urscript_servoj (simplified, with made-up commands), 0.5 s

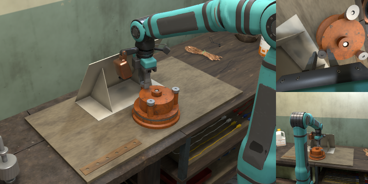R joints 0 -5 120 0 66 -75, 572 1 121, 0 0 -100, -97 25 0, 33. Camera -311 791 841, 64 -55 -54, -65 -76 0
servoj([-0.0014, -0.0935, 2.0876, 0.0011, 1.1433, -1.3140])
rq_move(179)

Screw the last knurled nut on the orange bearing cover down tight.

servoj([-0.0018, -0.0917, 2.0846, 0.0030, 1.1465, -2.2856])
rq_move(173)
